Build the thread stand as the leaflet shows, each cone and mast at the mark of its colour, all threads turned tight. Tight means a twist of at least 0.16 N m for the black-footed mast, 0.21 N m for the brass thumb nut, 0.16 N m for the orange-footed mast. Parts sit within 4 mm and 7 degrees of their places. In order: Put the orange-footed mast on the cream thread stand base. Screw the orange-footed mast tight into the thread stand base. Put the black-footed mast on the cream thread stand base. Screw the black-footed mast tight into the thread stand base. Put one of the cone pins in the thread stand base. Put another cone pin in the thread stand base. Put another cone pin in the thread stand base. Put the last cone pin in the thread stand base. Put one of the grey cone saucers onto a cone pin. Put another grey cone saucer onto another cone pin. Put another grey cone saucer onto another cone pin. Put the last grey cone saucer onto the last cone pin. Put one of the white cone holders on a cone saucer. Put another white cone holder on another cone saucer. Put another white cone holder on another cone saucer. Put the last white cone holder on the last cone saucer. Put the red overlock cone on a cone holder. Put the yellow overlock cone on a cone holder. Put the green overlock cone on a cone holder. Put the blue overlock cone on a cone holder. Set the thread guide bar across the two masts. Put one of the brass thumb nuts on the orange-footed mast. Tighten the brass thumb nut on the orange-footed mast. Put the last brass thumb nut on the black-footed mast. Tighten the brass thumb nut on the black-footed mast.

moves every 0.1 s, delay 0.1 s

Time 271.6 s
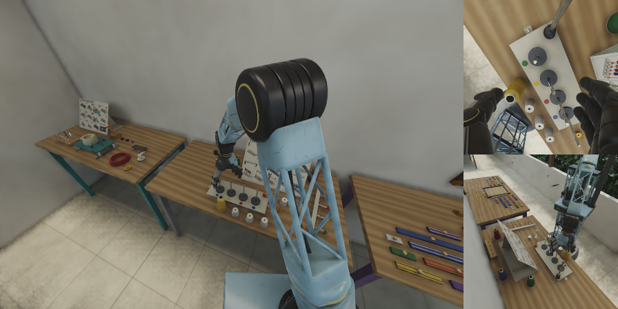C540 R499668396500600501580500560124t500424676i530571678m500571678r470571678e524522311

R548493460499508500500t500506500i500490500m500490500r500489500
R547493460499508500500t500507500i500489500m500489500r500489500
R547493460499508499500t500508500i500489500m500488500r500488500
R547496460499508499500t500509499i500489500m500488500r500489500
R547501460499508499500t500509499i500489500m500489500r500489500
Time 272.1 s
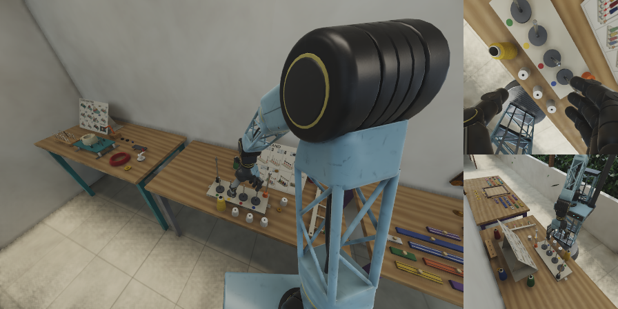C540 R522665376499600501588500548101t500432676i530557678m500557678r470556678e535513297

R544511462499509500500t500510500i500488500m500489500r500489500
R541523465499510500500t500510500i500488500m500489500r500488500
R533537472499511499500t500511500i500488500m500488500r500488500
R525546479499511499500t500510500i500495500m500495500r500495500
R515547487500509499500t500510500i500495500m500495500r500495500
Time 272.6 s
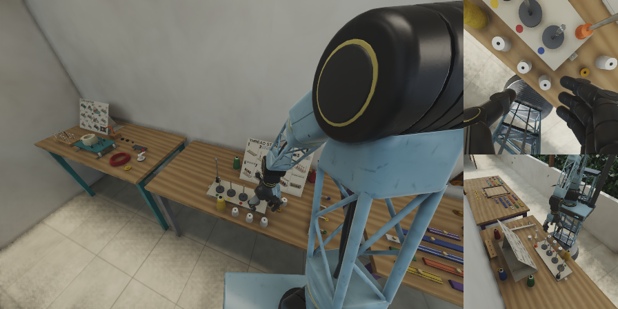C540 R543677358499600500595501531071t500446676i530539678m500540678r470539678e542510291

R508541494500506499500t500511500i500497500m500496500
R503529497500504499500t500512500r500497500
R501517499t500503500i500497500r500497500
R500507499501501500500t500511498i500493499m500493499r500493499
R500502500t500502500i500499500m500499500r500499500
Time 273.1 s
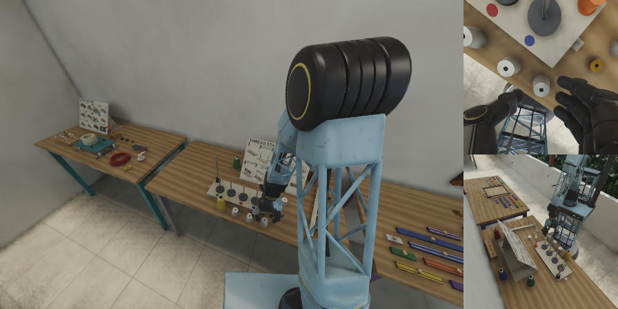C540 R547693355500600500597500523054t500458676i530535678m500535678r470535678e540517309

Rt500504500i500499500m500499500r500499500
Rt500500501i500503500m500503500r500503500
R500501500
R501506500i500502500m500502500r500502500
R502512500
R501518499
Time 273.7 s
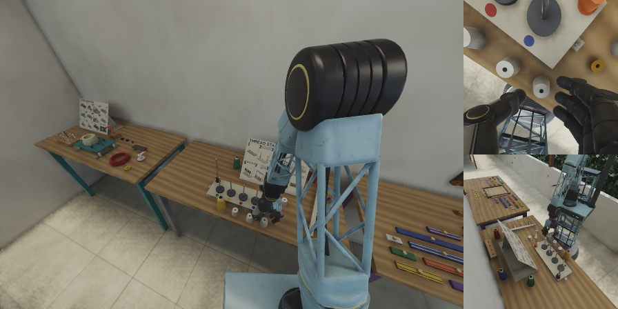C540 R547694355500600500597500523050t500462676i530535678m500535678r470535678e540518311

R501521499
R500518500
R500511500
R500505500
hold
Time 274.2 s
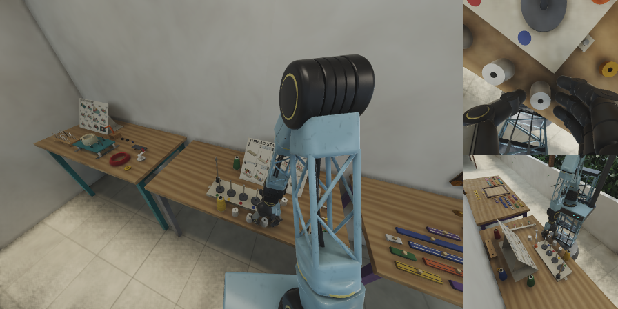C540 R547703355500600500597500523050t500462676i530535678m500535678r470535678e541523321

hold
Rt500502500i500499500m500499500r500499500
Rt500506500i500495500m500495500r500495500
Rt500509500i500492500m500492500r500492500
Rt500511500i500490500m500489500r500490500
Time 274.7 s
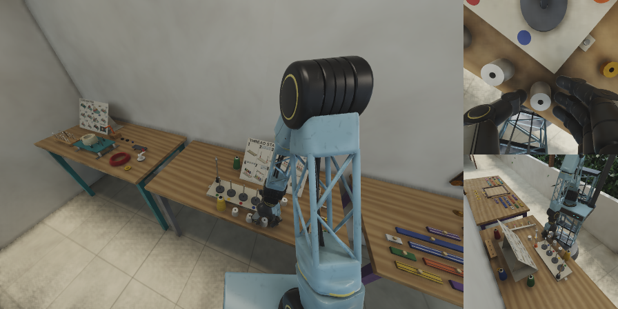C540 R547704355500600500597500523041t500467676i530531678m500531678r470531678e541524321

Rt500502499i500500501m500499500r500500501
Rt500504499i500499500m500499500r500499500
Rt500506498i500498499m500498499r500498499
Rt500508498i500496499m500496499r500496499
Rm500495499
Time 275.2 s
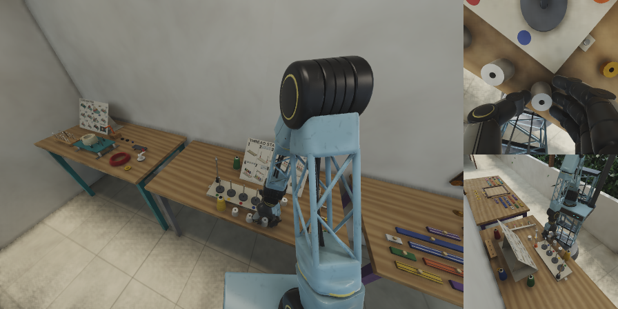C540 R547704355500600500597500523033t500473675i530526678m500528678r470527678e541524321

Ri500498500m500494499r500498500
Rt500505499i500498500m500493499r500498500
hold
Rt500505499
R500498500t500508498i500497500m500491498r500497500
R500490500500499500500t500517494i500493498m500486496r500493498
R500479499500498500500t500524490i500489496m500481494r500489496
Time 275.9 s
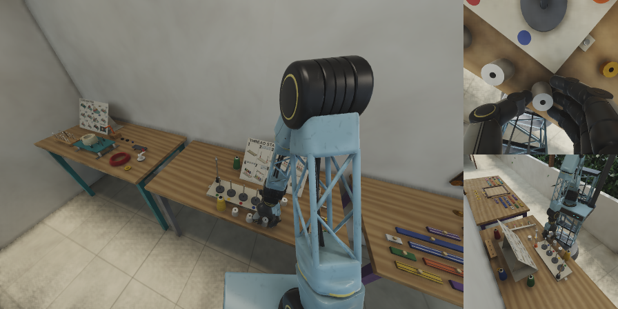C540 R547703355500600500597500523031t500474675i530523677m500529679r470523677e541523321

R499463499500495500500
R498451501499491500500t500520492i500494498m500477493r500494498
R489450505499490500500t500515494i500498500m500474492r500498500
R478456511500489500500t500512496i500500501m500477494r500500501
R465467519500489500500t500510497i500502502m500479495r500502502
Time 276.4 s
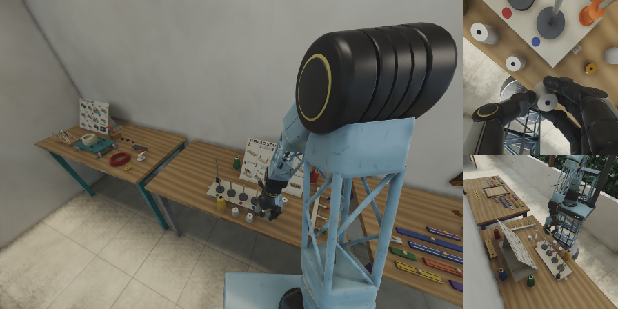C540 R543681357499600500594500535029t500481673i530512674m500533679r470512674e541512295

R457476527499489500500t500509497i500503501m500480495r500503501
R462481539499488500500t500507498i500503501m500481495r500503501
R473483548500488500500t500505499i500504501m500483496r500504501
R487485548500490500500t500504499m500484496
R495488543500493500500t500504499i500503501r500503501
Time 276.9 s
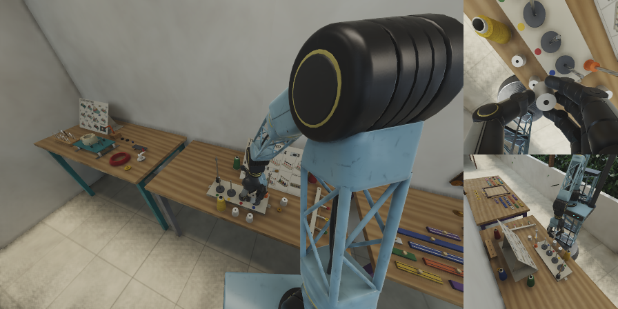C540 R526669375500600500584500554030t500478675i530516676m500532679r470516676e536514299

R499492532500495501500m500486497
R500495520500497501500t500505498i500502500m500485496
R501498509501498500500t500505498i500502500r500502500
R500499502
R500499500t500508497i500500501m500486496r500501500
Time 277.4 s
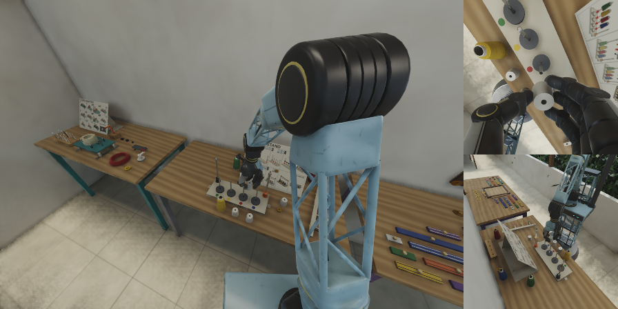C540 R526666387500600499580500560031t500476676i530519676m500530679r470518676e535516305

Rt500512496i500498500m500485496r500498500
Rt500514495i500496499m500484495r500497499
R496500504t500513496i500497499
R492501508t500512496m500483495
R489502512t500510497m500484496r500499500
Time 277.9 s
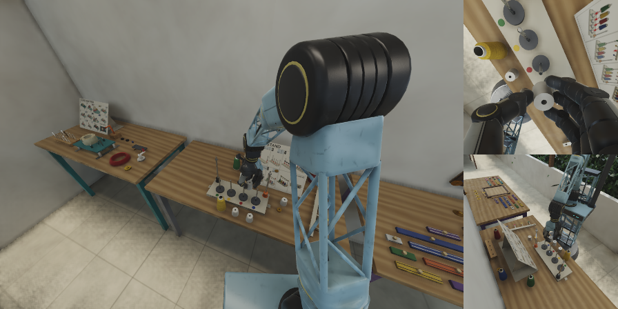C540 R525666388500600500580500560030t500477675i530517676m500530679r470517676e535516305

R488502513t500509497i500501500m500485496
R491501510r500501501
R494501507t500508498m500486496
R497502503t500507498
R499505501i500501501m500485496
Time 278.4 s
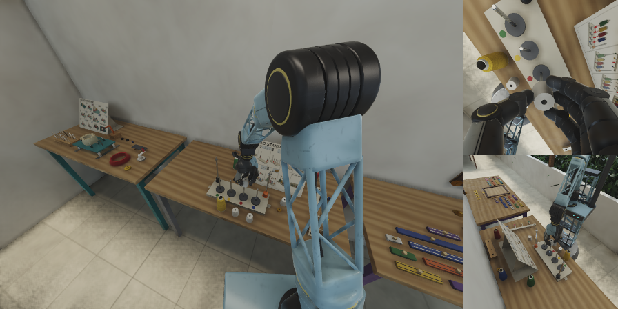C540 R520667394500600500580500560030t500477676i530517676m500530679r470517676e532519309

R500507500t500507498m500486496r500501500
R501507500t500506498
Ri500501500m500487496
Rm500488497r500501500
Rm500486496
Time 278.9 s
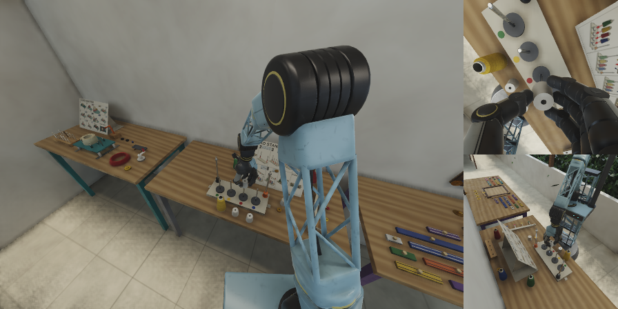C540 R520670394500600500580500560031t500476676i530518677m500530679r470518676e531520311

R500500500t500507498m500485496
R500501500t500509497i500499500r500499500
R500506500
R500514500m500485496
R499526500
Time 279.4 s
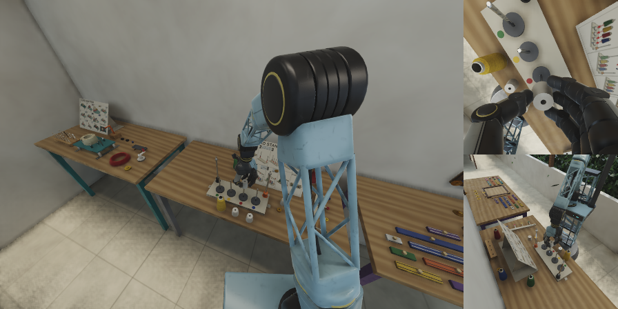C540 R520671394500600500580500560030t500476676i530518677m500529679r470518676e531520312

R499535499
R499538499
R500537500t500507498m500487496r500501500
R500531500i500501500
R501524500m500486496
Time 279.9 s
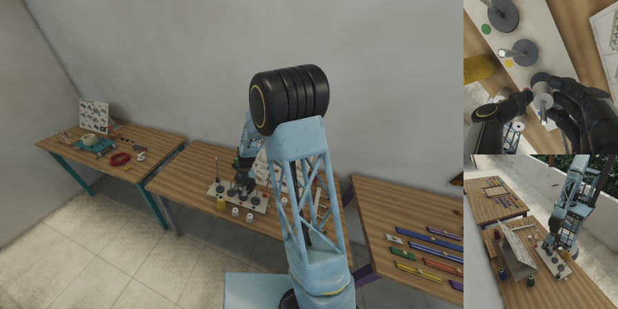C540 R519690394500600500580500561030t500476676i530518677m500529679r470518676e527527323

R501515500
R500510500t500508498
R500505500
hold
hold
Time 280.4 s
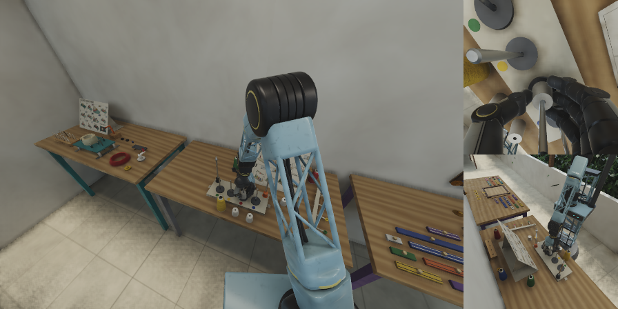C540 R519696394500600500580500560030t500475676i530519677m500529679r470519676e526531328

hold
Rt500506498m500491498
Rt500501500m500498500
Rt500499500m500501500
Ri500501500r500501500
Rt500499500i500502500m500501500r500502500
Rt500499500i500502500m500501500r500502500
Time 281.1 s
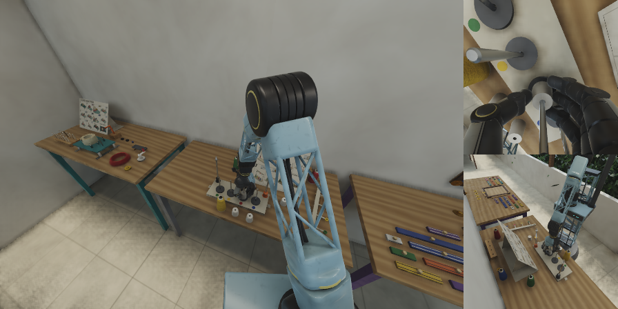C540 R519696394500600500580500560034t500473677i530520677m500531679r470520676e526531328

Rt500496500i500504500m500504500r500504500
Rt500491500i500509501m500507500r500509501
Rt500490499i500512501m500508499r500512501
Rt500493499i500510501m500505499r500511501
Ri500507501m500501500
Rm500498500
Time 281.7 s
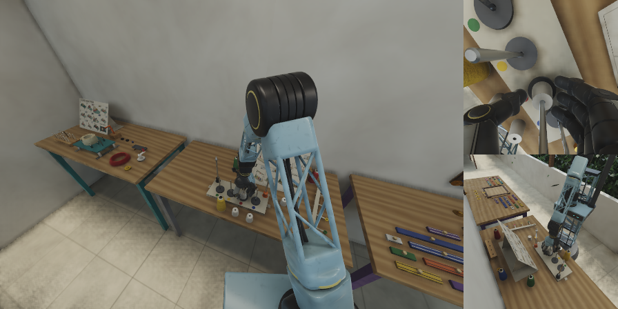C540 R519696394500600500580500560052t500464676i530532678m500538678r470532678e526532328

R500497500i500502500m500497500
R500488500m500497500
R500477499
R500465499
R501456499500501500500
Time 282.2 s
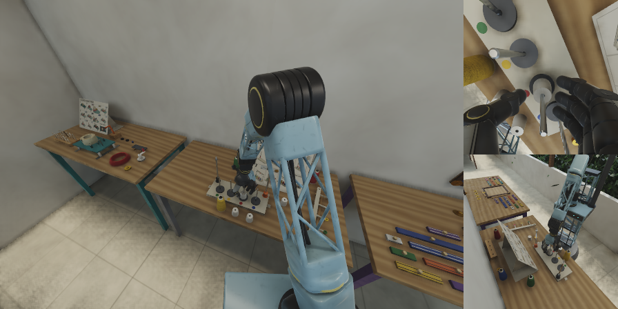C540 R519690394500600500580500561049t500463676i530534678m500535678r470534678e527529325

R502450499500505500500
R505447496499509500500i500501500m500501500r500502500
R512446491499513500500
R519445485499516500500
R523446479499517500500
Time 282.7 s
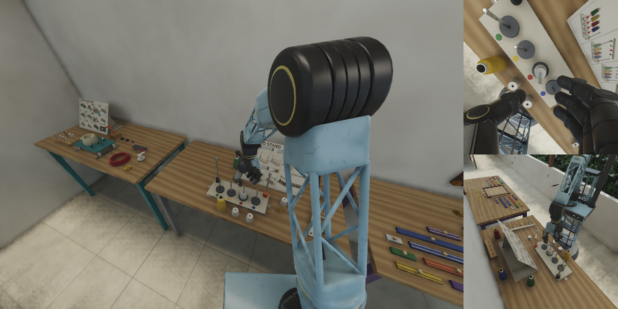C540 R523662391500600501588500547049t500463676i530535678m500535678r470535678e532517306

R523447476499517500500
R519447474499517500500
R513446472499517499500
R505446470499517499500
R497448470498517500500
